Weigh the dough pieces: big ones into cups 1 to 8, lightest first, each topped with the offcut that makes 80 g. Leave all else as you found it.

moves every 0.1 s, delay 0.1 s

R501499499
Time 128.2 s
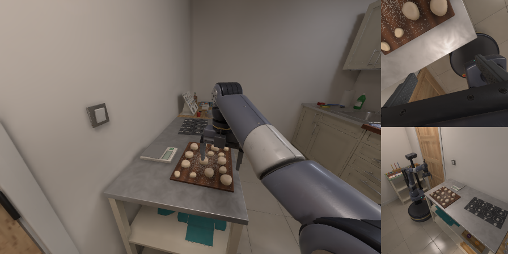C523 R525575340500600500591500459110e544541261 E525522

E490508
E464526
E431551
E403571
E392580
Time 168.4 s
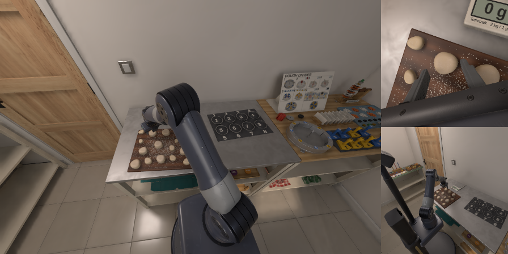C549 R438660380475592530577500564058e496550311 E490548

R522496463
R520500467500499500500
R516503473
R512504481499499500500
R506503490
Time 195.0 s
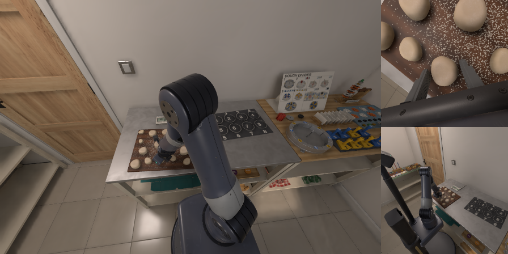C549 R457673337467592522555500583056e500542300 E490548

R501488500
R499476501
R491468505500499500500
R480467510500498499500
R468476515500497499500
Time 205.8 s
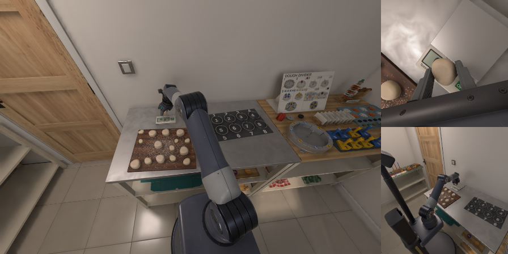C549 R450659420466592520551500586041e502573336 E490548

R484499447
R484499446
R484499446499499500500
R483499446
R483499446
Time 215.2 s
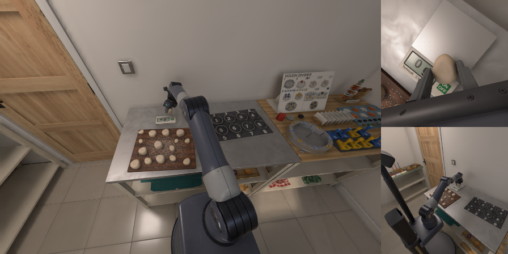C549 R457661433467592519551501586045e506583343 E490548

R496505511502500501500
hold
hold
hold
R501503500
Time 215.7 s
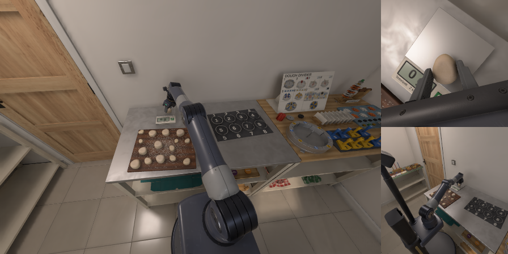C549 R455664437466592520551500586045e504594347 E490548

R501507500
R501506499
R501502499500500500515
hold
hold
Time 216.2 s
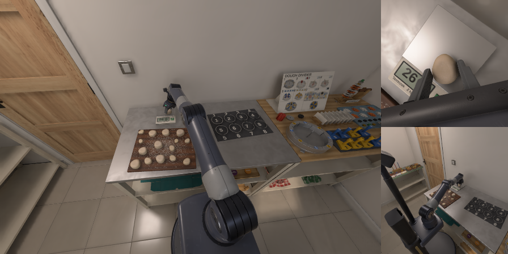C549 R456666437466592520551500586057e504595347 E490548

hold
hold
hold
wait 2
R501499498
hold
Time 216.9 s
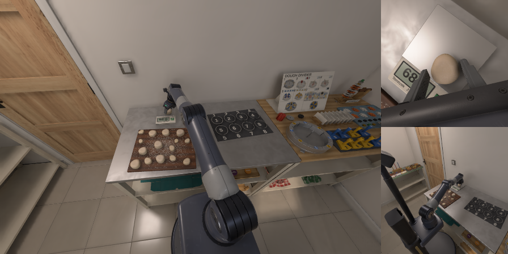C549 R456666437466592520551500586060e504595347 E490548

hold
hold
hold
hold
hold
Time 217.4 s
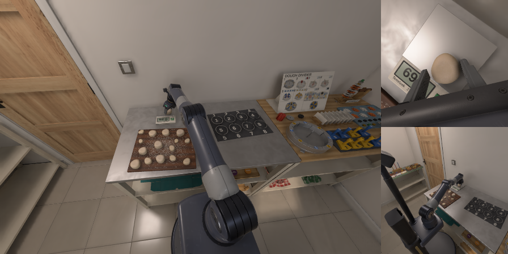C549 R456666437466592520551500586060e504595347 E490548

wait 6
R501503499500500500497
R501508499
R501506499500500500497
hold
R501499499500500500497
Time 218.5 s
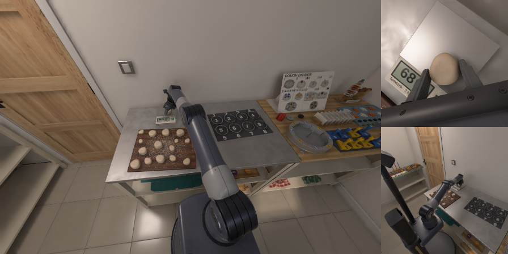C549 R456669437466592520551500586053e504596347 E490548

hold
R501499500500500500497
hold
R501499499500500500497
R501499499500500500497
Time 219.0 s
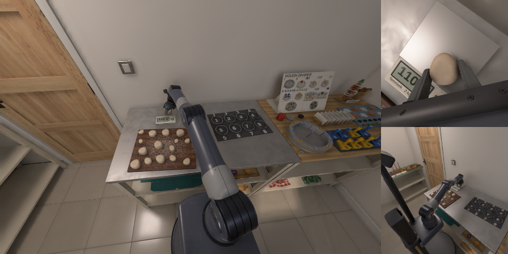C549 R456669437466592520551500586050e504597348 E490548

R500499499500500500497
R500499499500500500497
R501499499500500500497
R501499499501500501497
R501499499501500501497
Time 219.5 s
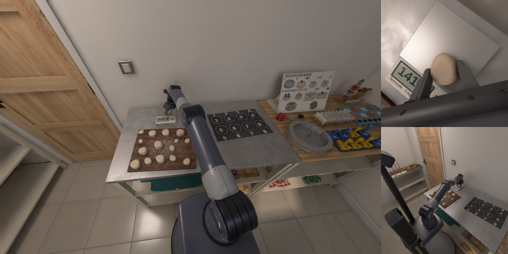C549 R455669437467592520551500586046e504597348 E490548

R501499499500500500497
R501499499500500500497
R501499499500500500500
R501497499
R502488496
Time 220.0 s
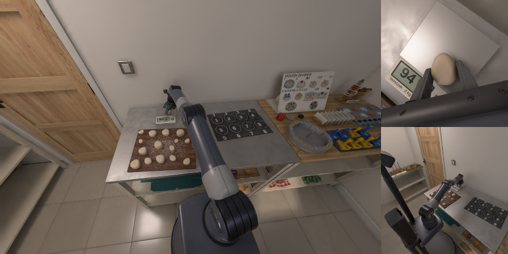C549 R456669437466592520551500586044e504596347 E490548

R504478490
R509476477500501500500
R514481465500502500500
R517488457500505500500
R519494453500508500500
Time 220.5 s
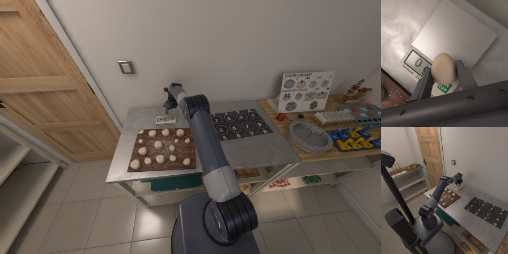C549 R459660428467592521553500585044e507577341 E490548

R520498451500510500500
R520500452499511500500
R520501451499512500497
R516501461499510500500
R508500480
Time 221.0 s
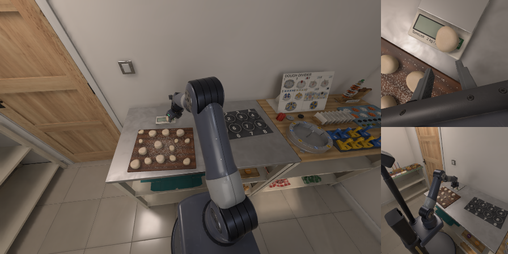C549 R470659403471592527568500573041e511553324 E490548

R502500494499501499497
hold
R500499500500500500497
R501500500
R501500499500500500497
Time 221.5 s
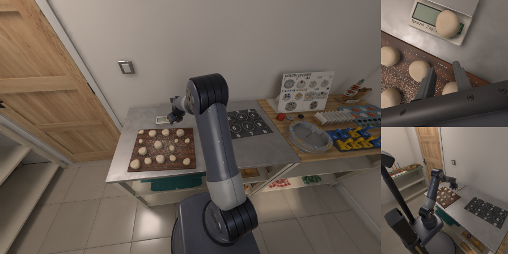C549 R471659398472592528571500570033e512551321 E490548

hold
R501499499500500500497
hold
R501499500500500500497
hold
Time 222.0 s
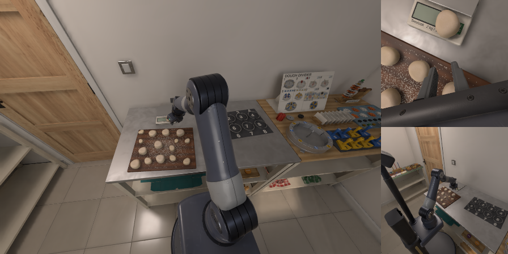C549 R471659398473592528571500570027e512551321 E490548

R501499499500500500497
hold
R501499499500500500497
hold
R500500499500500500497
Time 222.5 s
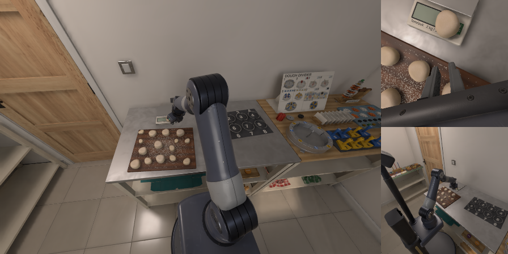C549 R471659398473592528571500570018e512551321 E490548

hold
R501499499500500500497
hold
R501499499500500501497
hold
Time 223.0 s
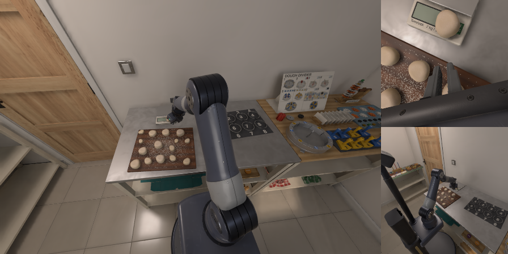C549 R471659398473592528571500570012e512551321 E490548

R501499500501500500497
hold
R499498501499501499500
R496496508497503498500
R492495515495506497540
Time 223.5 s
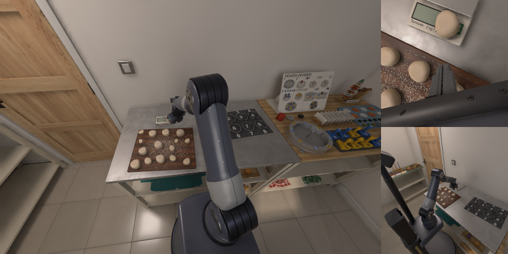C549 R471659398473592528572500570000e512551321 E490548

R490496519492508495540
R490498521490510493540
R490500521490511492540
R490500520490511493540
R490499520490512493532
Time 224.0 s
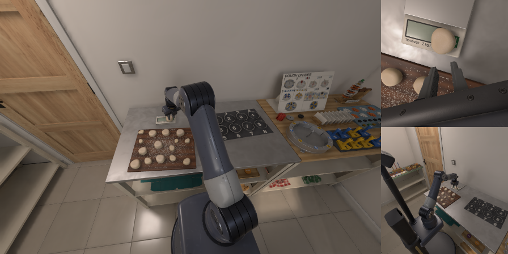C549 R465658410488598515583501556034e503566332 E490548

R489499520490511493500
R489499519493508495500
R492499515496505497500
R497498507498503499500
hold
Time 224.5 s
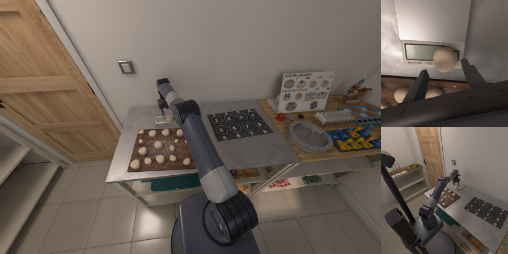C549 R460658419499600502590500543061e497589342 E490548

R501498500
hold
hold
R502508497
R503518495500499500497
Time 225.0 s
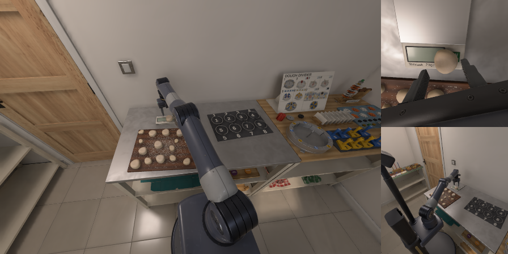C549 R459658419499600501591500542061e497591343 E490548

R502523496
R501523498500500500497
R501520499
R501514500501500500497
R501507499
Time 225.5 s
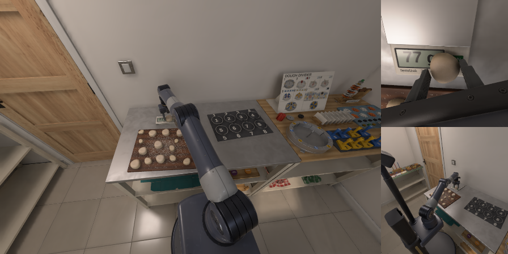C549 R460669418500600501591500542055e497592343 E490548

R501502499500500501497
hold
R502499499500500500497
R501499499
R501499499500500500497
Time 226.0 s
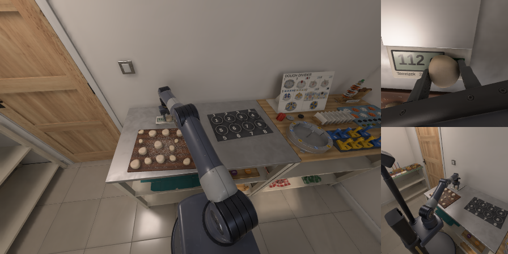C549 R460672418499600502591500542050e497593343 E490548

R501499499500500500497
R501499499500500500497
R501499499500500500497
R501499499500500500497
R501499500500500500497
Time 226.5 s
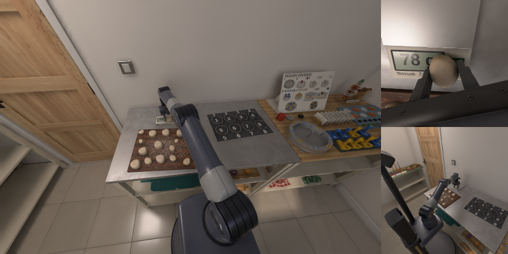C549 R460672418499600501591500542046e496593343 E490548

R501499500500500500497
hold
hold
R502486496
R505474491
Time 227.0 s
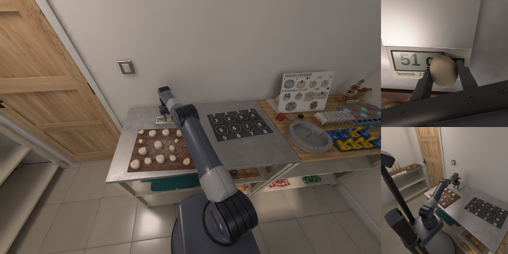C549 R460672418500600501591500542044e496593343 E490548

R511471477
R517477463
R521483454
R522492452500499500500
R523497450
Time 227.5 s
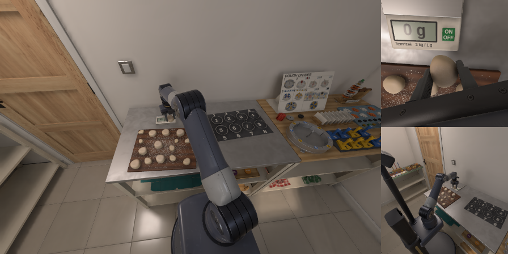C549 R467660402499600502591500542044e503563330 E490548

R523499449499499500500
R523500448
R523500449499499500500
R523500449
R523500450500499500500
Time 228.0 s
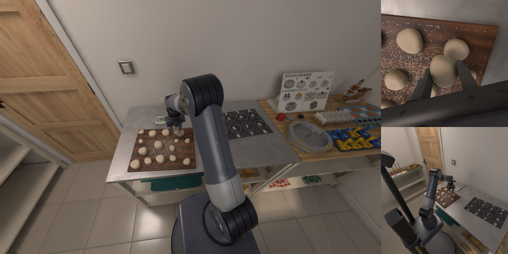C549 R479659377499600502590500544044e509548317 E490548

R522502452
R521505455
R516509465
R511512477
R506509487
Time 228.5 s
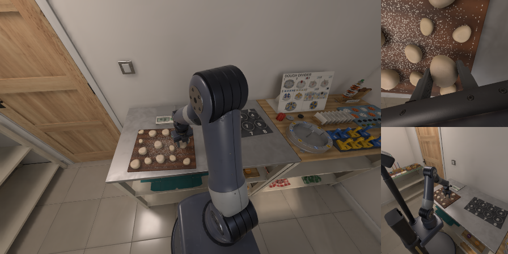C549 R489662354499600502590500545044e515539304 E490548

hold
hold
hold
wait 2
R501500500
R500501501
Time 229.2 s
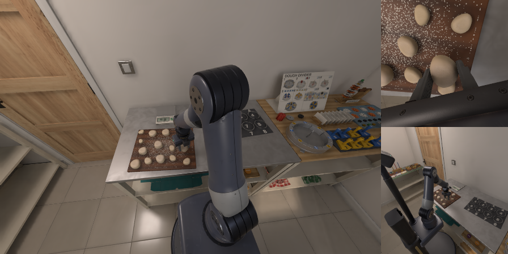C549 R491664350499600502590500545044e515538303 E490548

hold
hold
R501499499
hold
R501504500
R501513500
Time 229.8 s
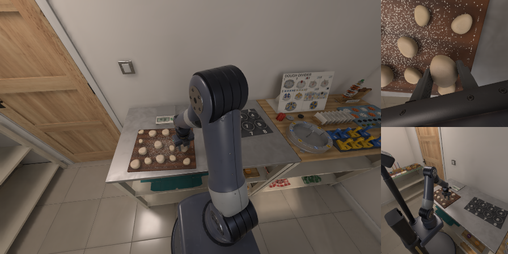C549 R491665351499600502590500545044e515539304 E490548

R501519499
R500518499
R500513499
R501507499
R501502500500500500514
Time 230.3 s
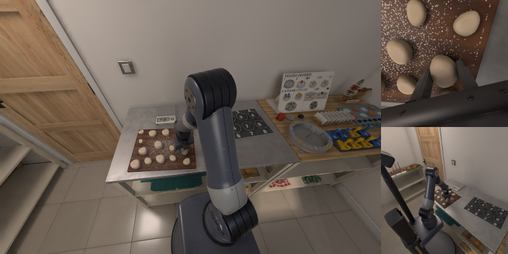C549 R491673350499600502590500545044e512543309 E490548

hold
hold
hold
hold
hold
R501487500
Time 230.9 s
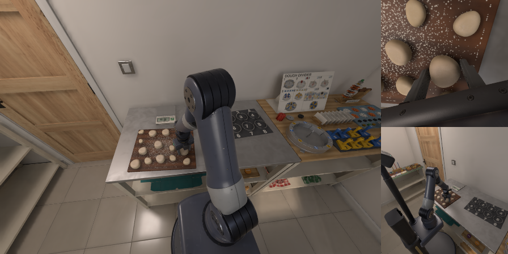C549 R491674351499600502590500545058e511543310 E490548

R500474502501500501500
R498466514505501503500
R495466528509502504500
R492477541513502506500
R490490549515503507500
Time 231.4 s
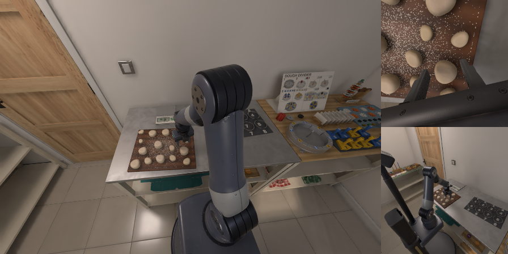C549 R489660359495599511590500543058e516538303 E490548

R490497550515503507500
R490499547515503506500
R493502538511502505500
R495504527506501503500
R498503514503500501500
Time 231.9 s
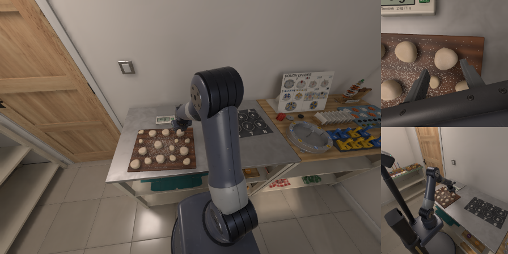C549 R484659383485593534592500539058e515542309 E490548

hold
hold
hold
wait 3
R501499498
hold
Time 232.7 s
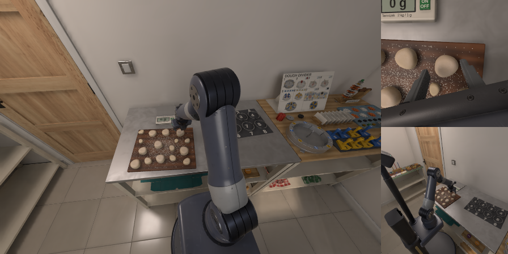C549 R483660385485592536592500539058e515543312 E490548

hold
hold
R499509501500500500503
R498519503500500500497
R498523502
R500523500
